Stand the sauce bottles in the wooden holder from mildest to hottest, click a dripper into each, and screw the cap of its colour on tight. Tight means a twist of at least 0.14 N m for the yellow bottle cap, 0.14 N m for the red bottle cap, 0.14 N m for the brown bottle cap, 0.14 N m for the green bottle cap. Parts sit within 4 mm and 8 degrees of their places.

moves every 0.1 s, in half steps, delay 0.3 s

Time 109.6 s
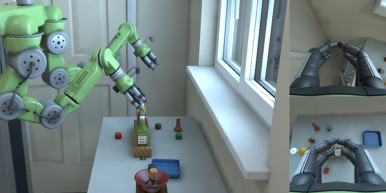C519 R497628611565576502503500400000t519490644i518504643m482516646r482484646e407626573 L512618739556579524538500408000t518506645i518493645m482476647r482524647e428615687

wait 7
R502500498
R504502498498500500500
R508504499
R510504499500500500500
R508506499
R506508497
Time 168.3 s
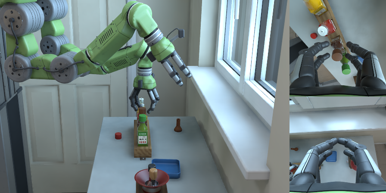C519 R531579537561579500500500400000t518494646i518507645m482524646r482476646e433575553 L499635615500600500594500466043t518529647i518471647m482470646r482530647e432595645

L483498494500384500500
L485498490500384500500
L486498488500384500500
L488498485500384500500e496484497
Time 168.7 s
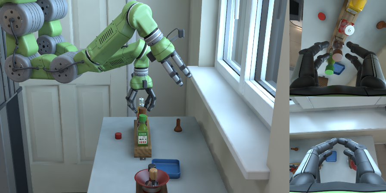C519 R531579537561579500500500400000t518494646i518507645m482524646r482476646e433575553 L495635615500600500588500548043t518529647i518471647m482470646r482530647e427591647

L492500485498384500500e502488496
L496500484498384500500
L500498484500384500500
L504498485500384500500
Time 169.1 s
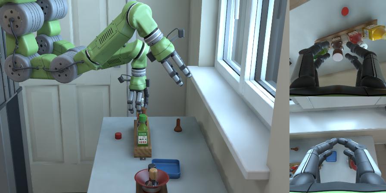C519 R531578537561579500500500400000t518494646i518507645m482524646r482476646e433575553 L493635612500600500523500597043t518529647i518470647m482470646r482530647e425587646

L509498487500384500500
L509498489500384500500
L513498490500384500500
L515498494500386498500e515484494
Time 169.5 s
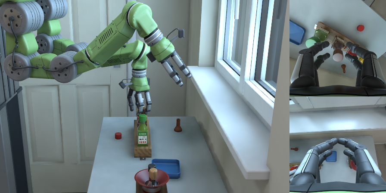C519 R531579537561579500500500400000t518494646i518507645m482524646r482476646e432574553 L494635609500600500442500582043t518529647i518470647m482470646r482530647e426583645

L514498500500384498500e514488496
L514498502500384498500
L515498506500384498500
L513500510500386500500
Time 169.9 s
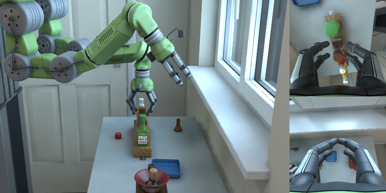C519 R531579537561579500500500400000t518494646i518507645m482524646r482476646e432574553 L497635607500600500401500511043t518529647i518471647m482470646r482530647e429578643

L512498513500384500500e510490503
L510498515500386498500e506500503
L506498515500396498500
L502496514500412500500e503494506
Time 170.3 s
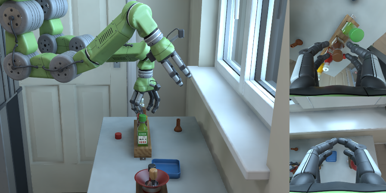C519 R531579537561579500500500400000t518494646i518507645m482524646r482476646e432574553 L501635608499600500426500433043t518529647i518471647m482470646r482530647e431574643

L499498508500448500500e502500502
L498500504500480500500
hold
hold
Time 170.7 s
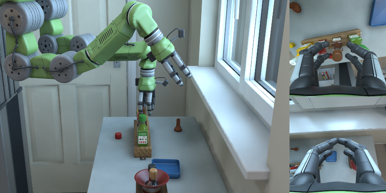C519 R531579537561579500500500400000t518494646i518507645m482524646r482476646e432574553 L502635611499600500486500401043t518529647i518471647m482470646r482530647e432573644

Lm500509500r500491500
Lm500512501r500488500
Lm500512500r500487500
Lm500513499r500487499
Lm500514498r500486498
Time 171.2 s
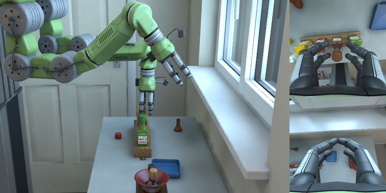C519 R531579537561579500500500400000t518494646i518507645m482524646r482476646e432574553 L502635611499600500490500401043t518529647i518471647m482472646r482528647e432573644

Lm500514497r500485497
hold
Lm500515496
hold
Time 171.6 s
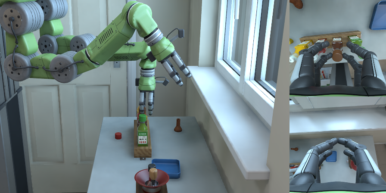C519 R531579537561579500500500400000t518494646i518507645m482524646r482476646e432574553 L502635611500600500489500401043t518529647i518471647m482479649r482520648e432573644

hold
L496500497500536498500
L493502491500574498500
L491502489500598500500
L487502490500610500500
L485502490500616500500
L483502492500618500500
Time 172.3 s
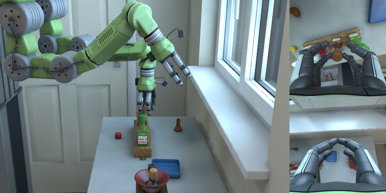C519 R531579537561579500500500400000t518494646i518507645m482524646r482476646e432574553 L502635610500600500465500406043t518529647i518471647m482479649r482519649e432574643

L481502496500620500500
L480502500500618500500
L480502504500616500500
L483502508500618500500
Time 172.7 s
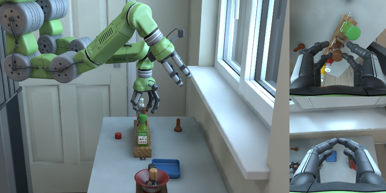C519 R531579537561579500500500400000t518494646i518507645m482524646r482476646e432574553 L499635607500600500408500461043t518529647i518471647m482479649r482520649e431577643

L483502512500618500500
L486502516500618500500
L488502518500618502500
L492502519500618502500
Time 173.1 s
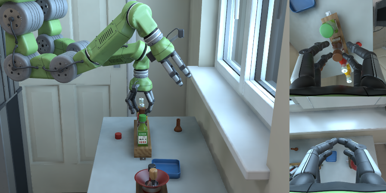C519 R531579537561579500500500400000t518494646i518507645m482524646r482476646e432574553 L495635607500600500410500543043t518529647i518471647m482479649r482520649e428581644

L496502519500618500500
L498502520500618500500
L500502520500618500500
L504502518500618500500
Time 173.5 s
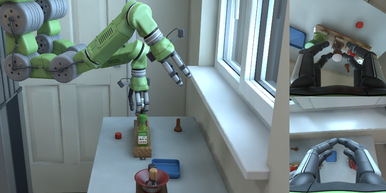C519 R531578537561579500500500400000t518494646i518507645m482524646r482476646e432574553 L493635610500600500473500596043t518529647i518471647m482479649r482520649e425585645

L510502515500618500500
L512502513502618500500
L513502510502618500500
L515502506500618500500
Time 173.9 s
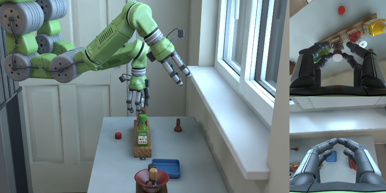C519 R531578537561579500500500400000t518494646i518507645m482524646r482476646e432574553 L494635614501600499554500584043t518529647i518471647m482479649r482520649e425589647

L516502502500618500500
L516502500500618500500
L516502496502618500500
L513502492502616500500
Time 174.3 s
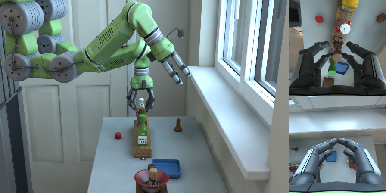C519 R531579537561579500500500400000t518494646i518507645m482524646r482476646e432574553 L497635616500600499599500515043t518529647i518471647m482479649r482520649e428592647

L509502491500606498500
L505502491500588498500
L501502494500554500500
L500502498500522500500
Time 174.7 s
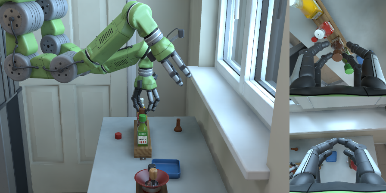C519 R531579537561579499500500400000t518494646i518507645m482524646r482476646e432574553 L500635615499600500577500436043t518529647i518471647m482479649r482520649e433594645

L498502502
hold
Lm500511497r500489497
Lm500504499r500496499
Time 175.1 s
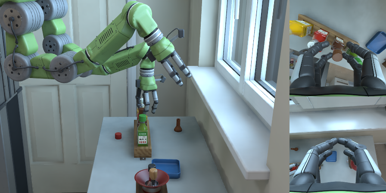C519 R531579537561579500500500400000t518494646i518507645m482524646r482476646e432574553 L502636613500600500544500410043t518529647i518471647m482479649r482520649e434595644

Lm500499500r500501500
Lt500502500i500498500m500499500
Lt500503500i500497500m500498500r500502500
Lt500504500i500496500m500498500r500502500
Lm500497500r500503500
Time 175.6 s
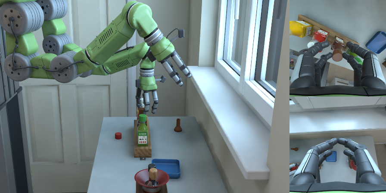C519 R531579537561579500500500400000t518494646i518507645m482524646r482476646e432574553 L502636613500600500544500410043t518529647i518471647m482478649r482521649e434595644

Lt500501500i500499500m500497499r500503499
Lt500498500i500502500m500495498r500505498
Lt500496500i500503500m500495498r500507498
L496498502500494500500i500504500r500505499
L493500505497464504500m500499499e502502504
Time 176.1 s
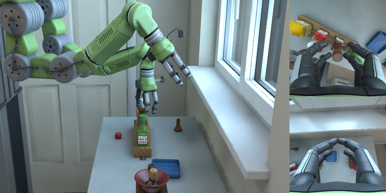C519 R531579537561579500500500400000t518494646i518507645m482524646r482476646e432574553 L501636613500600500544500410050t518533647i518467646m482475649r482524649e434595644

L489502507493430509500r500500499e503500510
L487502508489404509500
L485500508487390510500
L482500504485386508500
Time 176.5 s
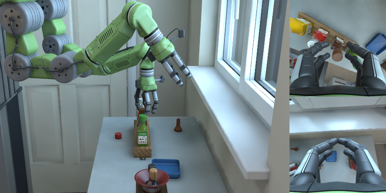C519 R531579537561579500500500400000t518494646i518507645m482524646r482476646e432574553 L501636614499600499553500415043t518530647i518470647m482470647r482530647e434596644

L482500500482384504500
L485500496482384500500
L489500495482386498500
L491500493483386494500
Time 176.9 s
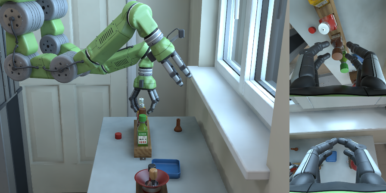C519 R531579537561579500500500400000t518494646i518507645m482524646r482476646e432574553 L498636614497599488597500475042t518529647i518471647m482471647r482529646e430595648

L493500491487386490500
L497500492489396489500
L499498494491412489500
L500498498495446493500
